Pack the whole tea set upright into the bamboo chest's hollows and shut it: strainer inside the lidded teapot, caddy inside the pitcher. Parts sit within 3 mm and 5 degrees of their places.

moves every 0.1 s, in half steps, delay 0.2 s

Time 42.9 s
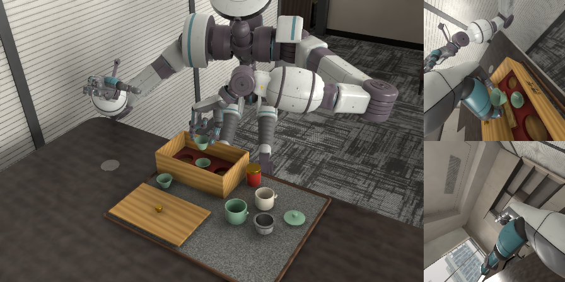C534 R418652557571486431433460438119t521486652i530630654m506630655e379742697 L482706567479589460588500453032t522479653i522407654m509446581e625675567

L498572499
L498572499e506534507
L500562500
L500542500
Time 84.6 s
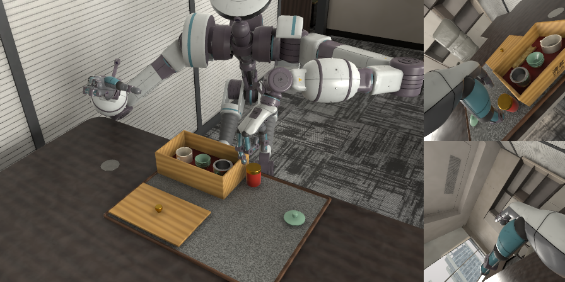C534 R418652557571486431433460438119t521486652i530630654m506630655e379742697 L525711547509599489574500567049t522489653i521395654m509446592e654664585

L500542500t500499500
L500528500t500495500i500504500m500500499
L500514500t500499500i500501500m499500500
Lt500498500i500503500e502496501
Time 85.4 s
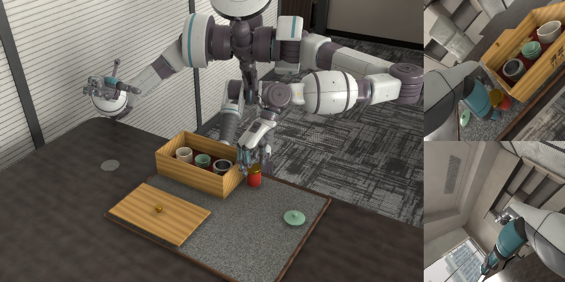C534 R418652557571486431433460438119t521486652i530630654m506630655e379742697 L525723547509599489574500567041t521484653i521400654m508446593e654669585

hold
Lt500495500i500505500
Lt500496500i500505500
hold
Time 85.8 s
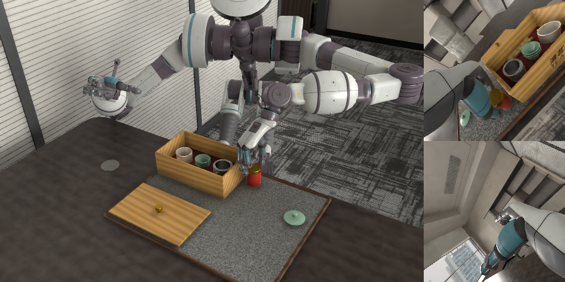C534 R418652557571486431433460438119t521486652i530630654m506630655e379742697 L525723547509599489574500567034t521480653i521405654m509446593e654669585

Lt500497500i501504500
Lt500496500i500499500
Lt500499500i500502500
Lt501495499i501506499m500500498
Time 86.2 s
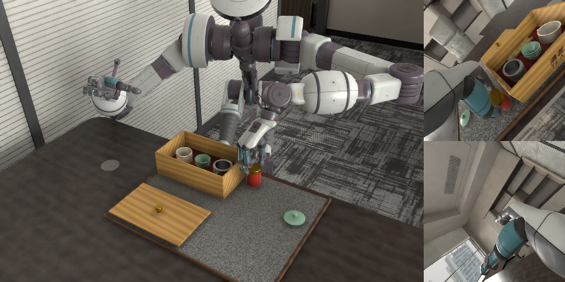C534 R418652557571486431433460438119t521486652i530630654m506630655e379742697 L525723547509599489574500567030t521477653i522408655m509446593e654669585

Lt501491498i501512498m500501496
Lt501490498i501512498
L500496500t501489498i501512498m500500496
L500478500m500500496
L500454500m500500496
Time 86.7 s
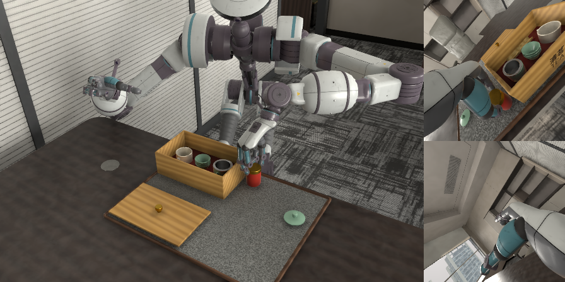C534 R418652557571486431433460438119t521486652i530630654m506630655e379742697 L525723547509599489574500567028t522476653i522410654m509447589e654669585

L499428502m500500496
L497408501e494452498
L497394503500502500500m500500496
L491390505500506500500
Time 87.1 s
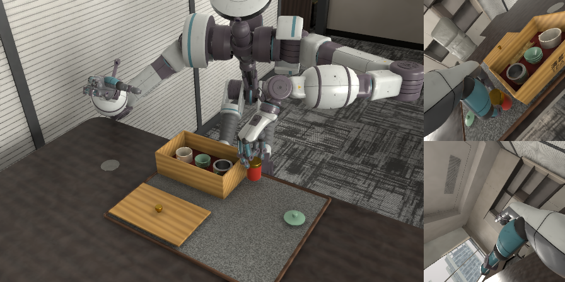C534 R419652557571486431433460438119t521486652i530630654m506630655e379742697 L525712547509599489574500567028t522476653i522410654m509446584e654663585

L472398515500508500500m500499497
Re498500499 L449410524501508498500e452448469
L425434534501510498500e434448460
L409458543500510500500m500499499e421458455
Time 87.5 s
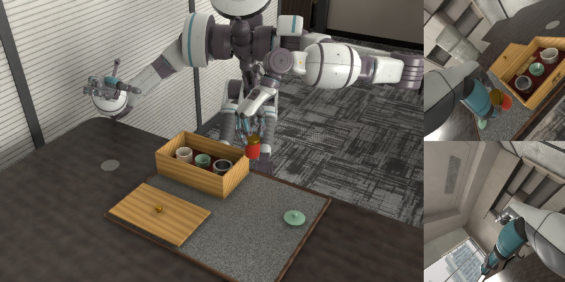C534 R419652557571486431433459438119t521486652i530630654m506630655e379742697 L521689550508599488577501564028t522476653i522410654m509446580e648653582

L402480548500510500500e416470452
L400496549500510500500e405478452
L400508549500510500500e406486455
L400516548502510501500e406492459
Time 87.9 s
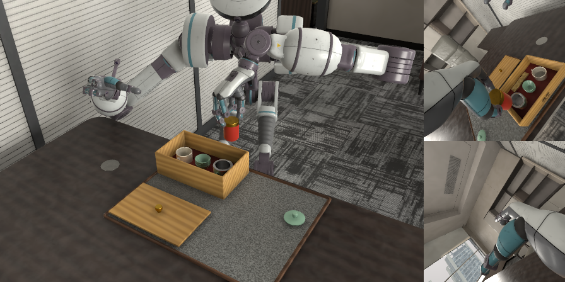C534 R418652557571486431433460438119t521486652i530630654m506630655e379743697 L502681559508599488582500558028t522476653i522410654m509444579e629645571

L405528547501510503500e406498466
L407536548499510502500e405506467
L410542545499510502500e406510472
L419546540499510502500e416514478
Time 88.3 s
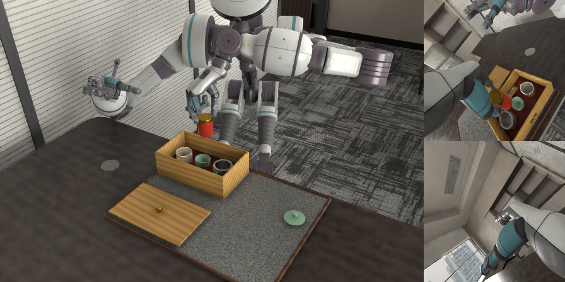C534 R418652557571486431433460438119t521486652i530630654m506630655e379742697 L480686569507599488586500552028t522476653i522410654m509444579e608644564

L443548528500508500500
L468538515499506502500
L489522506
hold
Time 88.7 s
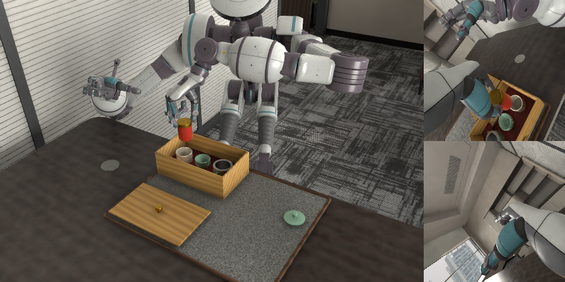C534 R418652557571486431433460438119t521486652i530630654m506630655e379742697 L465695577507599487589499546028t522476653i522410654m509444579e594648560

hold
hold
L498520499
L499544497
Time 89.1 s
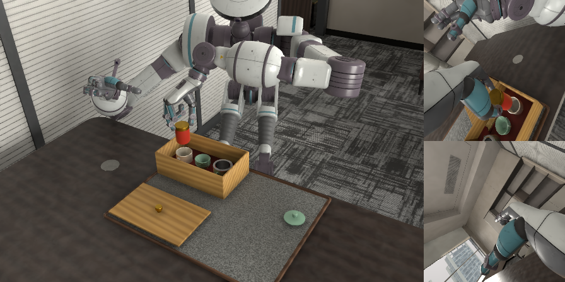C534 R419652557571486431433460438119t521486652i530630654m506630655e379742697 L464697578506599487589501545028t522476653i522410654m509444579e594649560

L501562498e500534496
L501568498e504536495
L500560500e502532496
L499546502
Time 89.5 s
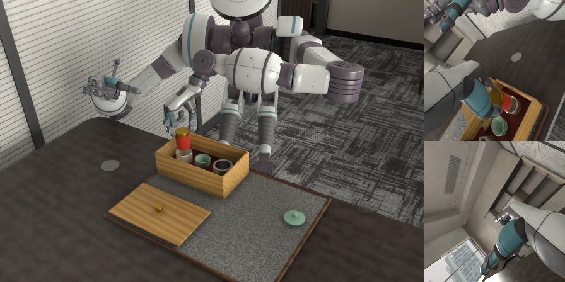C534 R418652557571486431433460438119t521486652i530630654m506630655e379742697 L464707577506599487589501545028t522476653i522410654m509444579e594655559

L499532502
L502526501
L501520498
L500518500
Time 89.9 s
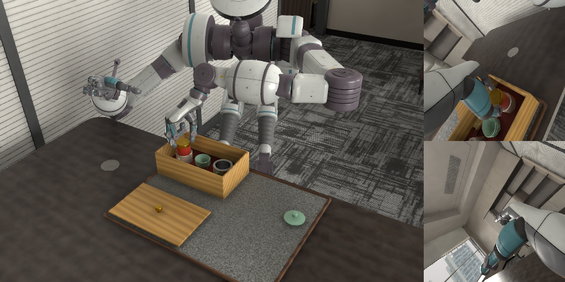C534 R418652557571486431433460438119t521486652i530630654m506630655e379742697 L464717577506599487589501545028t522476653i522410654m509444579e594661558

L500512500
hold
hold
hold
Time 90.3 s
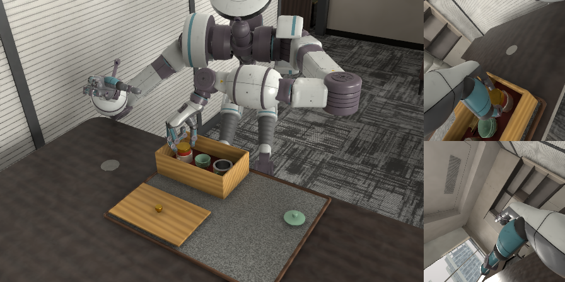C534 R418652557571486431433460438119t521486652i530630654m506630655e379742697 L464720577506599487589501545028t522476653i522410654m509444579e594662558

Lt501494499i501506499
Lt500499500i500501500
Lt500501500i500499500
hold
Lt500501500i500499500
Lt500501500i500499500
Lt500505500i500496500
